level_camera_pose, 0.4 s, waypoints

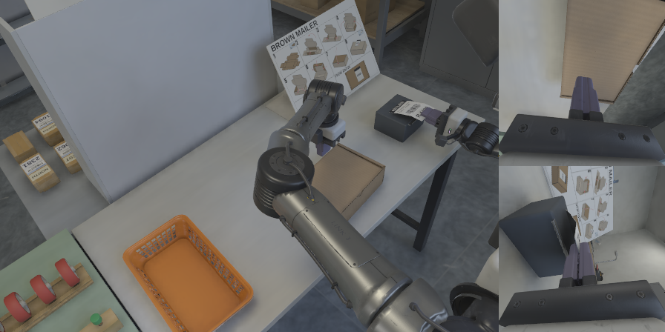R 436 864 980, -70 -3 71, 2 -100 -2, 0. L 104 791 796, -1 100 0, 73 0 -69, 0. Base. Camera 1743, -9 72 69, 99 12 0
R609716495430497571502400498000 L526698449499600500573500431000 B500500500

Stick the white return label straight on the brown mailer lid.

R610707494426477563518403485000
